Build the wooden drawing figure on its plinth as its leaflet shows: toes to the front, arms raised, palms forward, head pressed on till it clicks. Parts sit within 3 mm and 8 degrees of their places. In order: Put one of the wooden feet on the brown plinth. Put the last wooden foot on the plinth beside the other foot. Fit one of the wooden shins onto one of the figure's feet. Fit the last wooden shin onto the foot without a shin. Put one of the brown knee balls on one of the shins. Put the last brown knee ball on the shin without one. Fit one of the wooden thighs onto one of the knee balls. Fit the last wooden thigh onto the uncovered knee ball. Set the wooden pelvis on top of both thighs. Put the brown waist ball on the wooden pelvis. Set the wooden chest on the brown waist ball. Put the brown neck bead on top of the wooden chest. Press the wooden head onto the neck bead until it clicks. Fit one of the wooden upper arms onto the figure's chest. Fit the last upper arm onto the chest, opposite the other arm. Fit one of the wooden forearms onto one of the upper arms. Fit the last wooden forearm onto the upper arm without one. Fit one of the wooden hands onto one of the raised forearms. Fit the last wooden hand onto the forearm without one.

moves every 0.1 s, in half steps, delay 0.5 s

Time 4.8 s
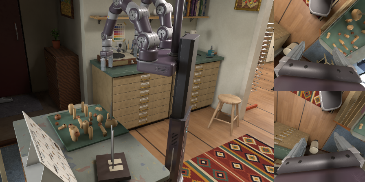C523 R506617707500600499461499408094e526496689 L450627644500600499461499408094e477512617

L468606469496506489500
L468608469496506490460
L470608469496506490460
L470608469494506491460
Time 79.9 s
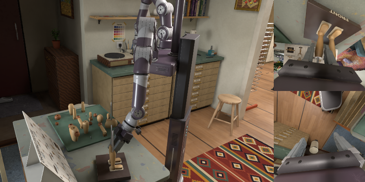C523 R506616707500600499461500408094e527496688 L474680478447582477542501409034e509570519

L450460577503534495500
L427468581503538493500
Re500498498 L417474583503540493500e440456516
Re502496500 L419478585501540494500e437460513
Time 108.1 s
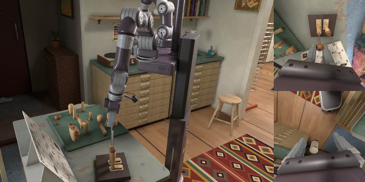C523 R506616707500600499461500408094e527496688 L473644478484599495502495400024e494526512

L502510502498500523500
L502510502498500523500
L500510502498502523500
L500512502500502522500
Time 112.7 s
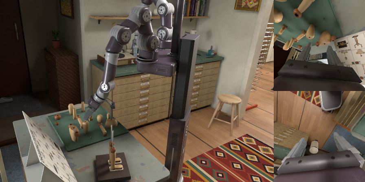C523 R506617707501600499461500408094e528497687 L434666536449585508481497402053e480551544

L442510599499510496500
L446508600499512496500
L450508602501512496500
L453510605501510496500
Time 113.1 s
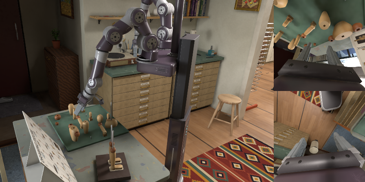C523 R506617707501600499461500408094e528497687 L416668555453588512472498404053e469553555

L457510607499510496500
L461510602499510496500
L466514589500510498500
L476520571502508498500
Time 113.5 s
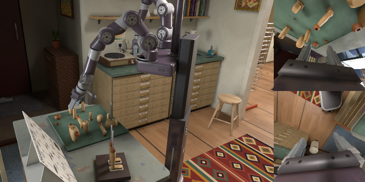C523 R506617707501600499461500408094e528497687 L404670575458589515464499407053e459556568

L487522543
L495520519
L499514506
L500510502
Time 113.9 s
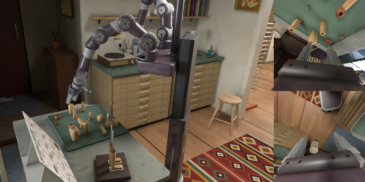C523 R506617707500600499461500408094e528497687 L395672595462591517458500409053e450558581

L500506500
L502504500
L502504500
hold
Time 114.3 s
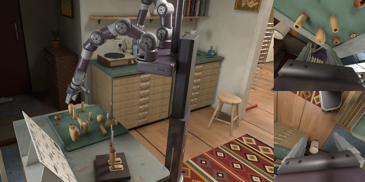C523 R506617707500600499461500408094e528497687 L392676603463591519456501410053e446562587

hold
hold
hold
hold
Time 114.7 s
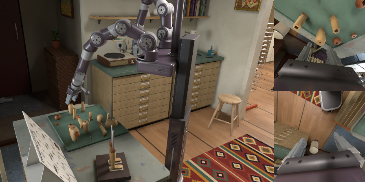C523 R506617707501600499461500408094e528497687 L392677604463591519456501410053e446564587

hold
L504502497
hold
L504500499
hold
L502500500
L502504500
L502518500500502500500
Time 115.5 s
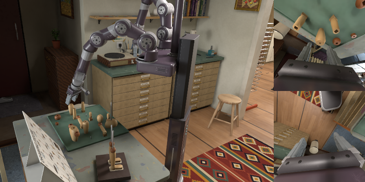C523 R506617707501600499461500408094e528497687 L392678603463591519456501410053e446564587

L500532500
L500542498
L500542498498500502500
L502534500
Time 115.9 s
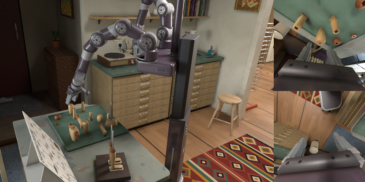C523 R506617707501600499461500408094e528497687 L392677603463591519456501410053e446564587

L502524500
L502512500
hold
hold
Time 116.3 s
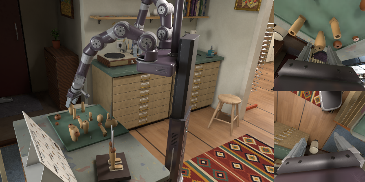C523 R506617707500600499461499408094e528497687 L392683603464591519455501411053e445569587

L502502500500500500480
hold
hold
hold
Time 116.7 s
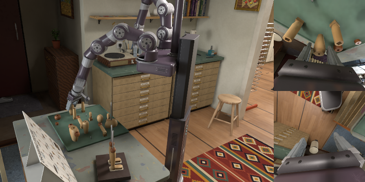C523 R506617707500600499461500408094e528497687 L392688603463591518455500411053e446575587

L502500500
L502492500
L502484500
L502472500e490464502
Re498496502 L502462500e490456500
L504462499
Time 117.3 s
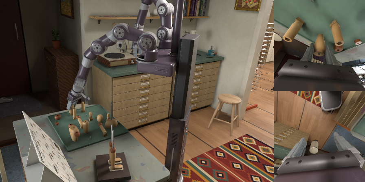C523 R506617707501600499461500408094e528497687 L392688603463591518455500411038e446575587

L504468499
L502478500
L502490500
hold
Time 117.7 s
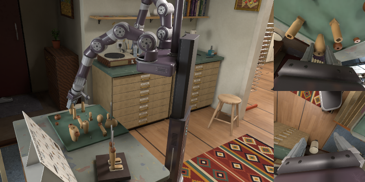C523 R506617707501600499461500408094e528497687 L392686603463591518455500411038e446572588

hold
hold
L504474499
L503446495
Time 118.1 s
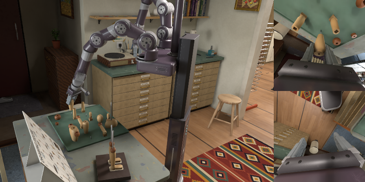C523 R506617707501600499461500408094e528496687 L392678603463591518455500411038e445565588

L508426474
L514424449500498500500
L519436420500496500500
L522454401500494498500
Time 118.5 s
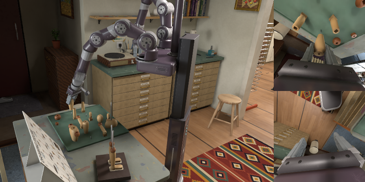C523 R506617707501600499461500408094e528496687 L392678603463591518455500411038e445564588

L526468392502494498500
L526472388500494498500
L530474389500494500500
Re504498497 L532474391500494500500e514464427
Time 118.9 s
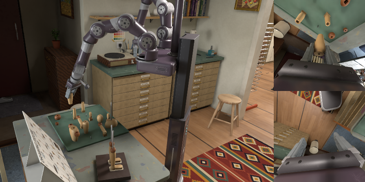C523 R506617707501600499461499408094e528496687 L393662597462591518456499410038e447551584

Re506500497 L536474392498494500500e514464429
Re506500497 L538474392498494500500e520466430
Re506500497 L543474393500494500500e529470430
L547474395500494498500
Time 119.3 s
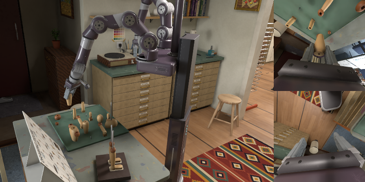C523 R506617707501600499461499408094e528497688 L397656577462591517459500409038e450541570

L551474396500494498500
L552474400498494500500
L556474401498494500500
L561474404500494498500
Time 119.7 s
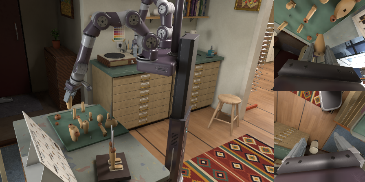C523 R506617707500600499461499408094e528497687 L404649552461591516463500407038e454535555

L565474406500494498500
L567474407
L570474409500494500500
L572474413500494500500
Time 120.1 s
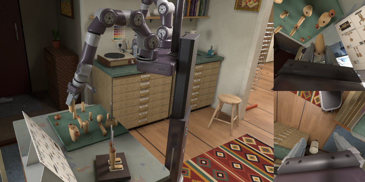C523 R506617707501600499461500408094e528497687 L414643531460591514467500406038e461529541

L577474416500494498500
L580474420498494498500
L582474421498494500500
L584472423500494500500
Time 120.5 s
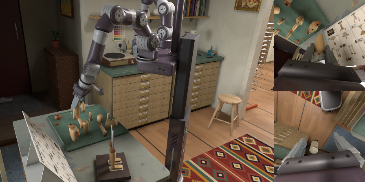C523 R506617707501600499461500408094e528497687 L427637512460591513470500405038e471525530

L587472426500494498500
L587474428500494498500
L588476430
L588478434500496498500
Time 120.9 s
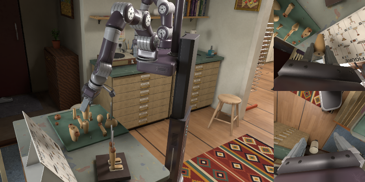C523 R506616707501600499461500408094e528497687 L442632494459591511474500403038e483522521

L580486444500494498500
L565494454
L542506473
L518512487
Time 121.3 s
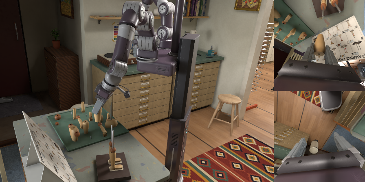C523 R506616707500600499461500408094e528497687 L460626479459590510478501402038e496520515

L506514497
L502510500
L502508502
hold
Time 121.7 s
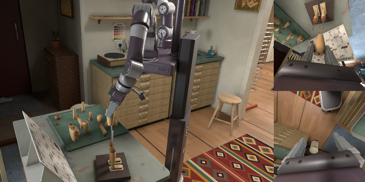C523 R506616707500600499461500408094e528497687 L474623468459591509481501402038e506522511

hold
hold
hold
hold
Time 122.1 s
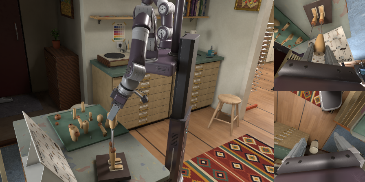C523 R506616707500600499461500408094e528497687 L476626466459591509481501402038e507524509

hold
hold
hold
L499502504
hold
L499500504
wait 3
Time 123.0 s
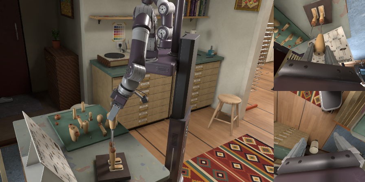C523 R506616707500600499461500408094e528497687 L476626466459591509481501402038e507524509

L502504502500498502500
L505508503
L505512503
L505512503
L502510502498500500500
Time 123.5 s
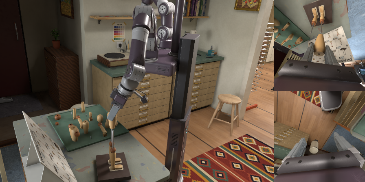C523 R506616707500600499461500408094e528497687 L475626467459591509481501402038e507524509

L502510502
L500510502
L500512502
L501512504
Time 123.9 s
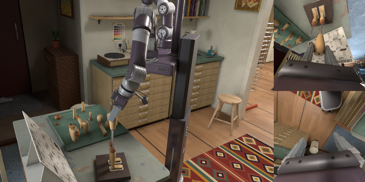C523 R506616707500600499461500408094e528497687 L476628467458590509481501402038e507525509

L501510504
L500506502
hold
hold
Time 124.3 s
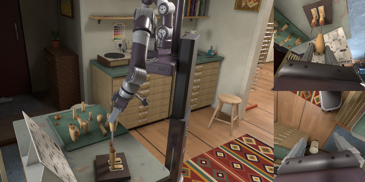C523 R506616707500600499461500408094e528497687 L476629467458590508482500402038e507526508

hold
L501524504
L500546502
L500562500
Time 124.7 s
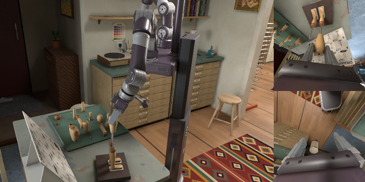C523 R506616707500600499461500408094e528497687 L476631467458590508482500402038e507528508

L502566502
L502566502
L500562502498498500500
L500550502
L502536502
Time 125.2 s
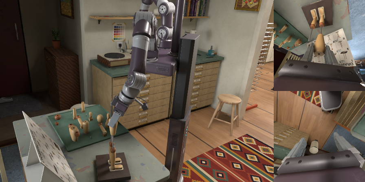C523 R506616707500600499461500408094e528497687 L476634467458590508481500402038e507531506

L502518502
hold
L500502502500500500500
hold
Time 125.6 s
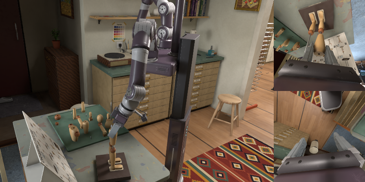C523 R506616707500600499461500408094e528497687 L476649467458590508482500402038e507542503

L500502502500500500510
L500502502500500500508
L500502502
hold
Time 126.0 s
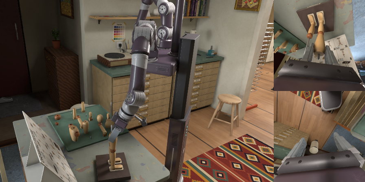C523 R506616707500600499461500408094e528497687 L476654467458590508482500402038e507545502

hold
hold
hold
hold
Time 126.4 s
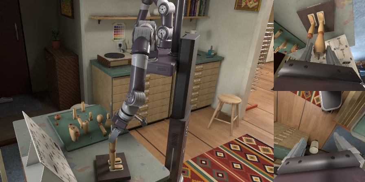C523 R506616707500600499461500408094e528497687 L476654467458590508482500402046e507546502

L500476502
L499452504
L494434511
L482430523500502498500
L461438543499506496500
L442454565499508494507
L432470578499508494500
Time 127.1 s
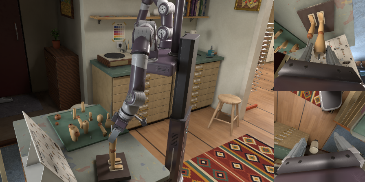C523 R506616707500600499461500408094e528497687 L476652467458590508482500402046e507544502

L429478585501510492500
L430486589501510492500
L430494591499510494500
L435502594499510494500
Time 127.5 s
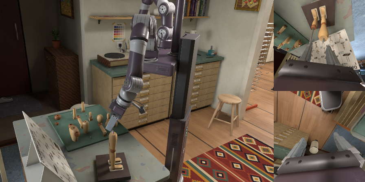C523 R506616707500600499461500408094e528497687 L472639471459591508481500402046e504531508

L439510596499510494500
L445522597499510492500
L449532596499510494500
L453542595499508494500
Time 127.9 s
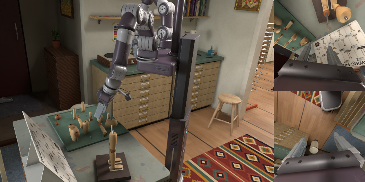C523 R506616707501600500461500408094e528497687 L458633488465593509475500403053e493522517

L459550592499508494500
Re504498499 L463556592499510494500e438532539
L466560589497510494500e438538543
Re502500500 L470566588497508494500
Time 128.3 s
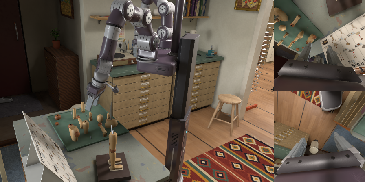C523 R506616707500600499461500408094e528497687 L445635507471595510468500405053e481519527

L474570586497508496500
L478578573499506496500
L483586558499506496500
L490584536
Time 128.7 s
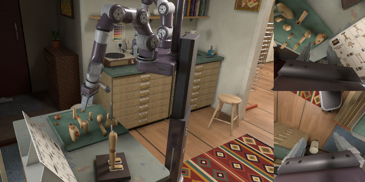C523 R506617707501600499461500408094e528497687 L437644524476596510463500407053e469525536

L495574519
L499552506
L502530500
L502516500
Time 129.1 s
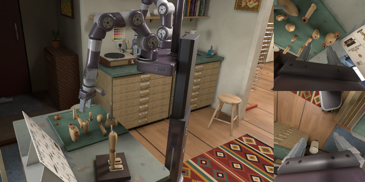C523 R506617707501600499461500408094e528497687 L430660543481598509457500410053e459537546

L502512502
L500508500
hold
hold
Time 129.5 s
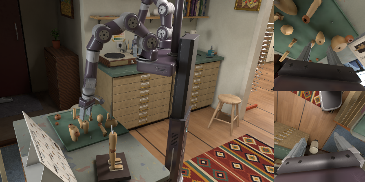C523 R506617707501600499461500408094e528497687 L429675549483598510456501410053e456551550

L502502500
hold
hold
hold
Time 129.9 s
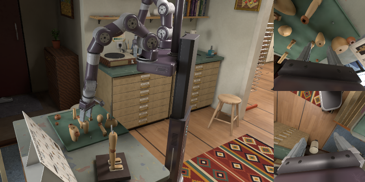C523 R506617707501600499461500408094e528497687 L429677548482598509456501410053e456554550

hold
hold
L504502499
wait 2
L502500500
hold
L502504500
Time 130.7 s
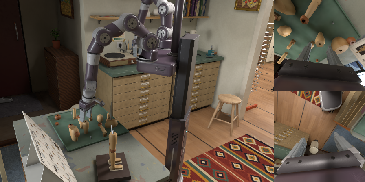C523 R506617707501600499461500408094e528497687 L429677548482598509456501410053e456554550

L500518500
L500532500
L502542500500502500500
L502542500
L502534500
L502522500
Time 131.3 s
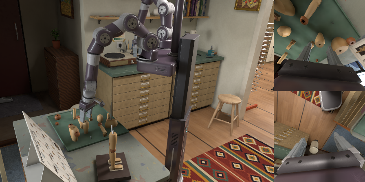C523 R506617707501600499461500408094e528497687 L429678548482598509456501410053e456555550

L502512500
hold
hold
L502500502500500500480
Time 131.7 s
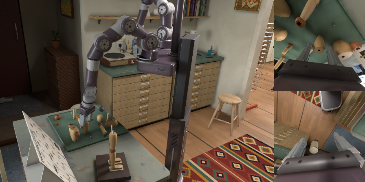C523 R506617707501600499461500408094e528497687 L429686548483598510455501411053e455562549

hold
hold
hold
L502500500
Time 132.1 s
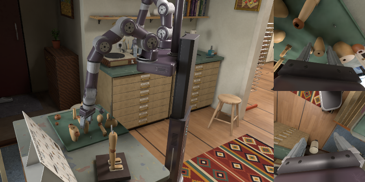C523 R506617707501600499461500408094e528497687 L429688548482598510455501411053e456565549

L502494500
L502484500
L502472502
L502464502
L502462502
L502468502500500500500
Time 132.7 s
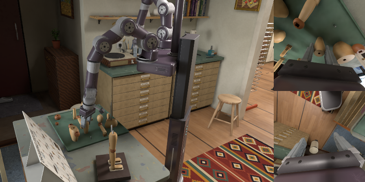C523 R506617707501600499461500408094e528497687 L429688548483598510455501411038e456565550

L502480500
L502490500
hold
hold
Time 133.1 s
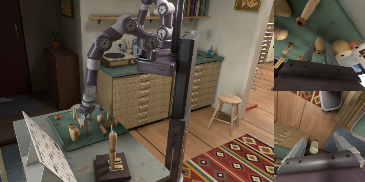C523 R506617707501600499461500408094e528497687 L429683548482598509455501411038e456560550

hold
L506474499
L510448490500502500500
Re504498497 L527434465500508500500e513430467
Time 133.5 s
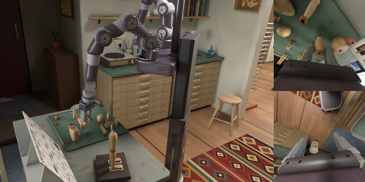C523 R506617707501600499461500408094e528497687 L429678548482598509455501411038e456555550

Re506500497 L544436438500514500500e523430443
Re506500497 L555438420500518500500e533434432
L561442415500520500500
L561444415500520498500
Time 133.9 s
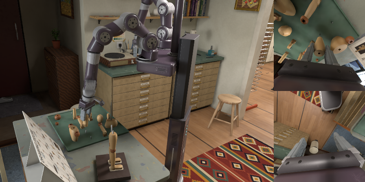C523 R505617707501600499461500408094e528497687 L429674548482598509455500411038e456553550

L561444415498520498500
L561442417498520498500
L561442417500520500500
L561442417500520498500
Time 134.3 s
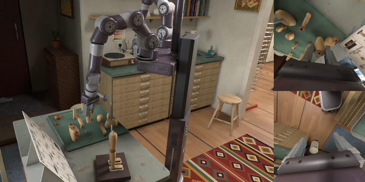C523 R506617707500600499461499408094e529497687 L437660535482598512446500416038e462539540

L563442414500520498500
L561442415498520498500
Re496494503 L561442415500520498500e533482490
L561442415500520498500
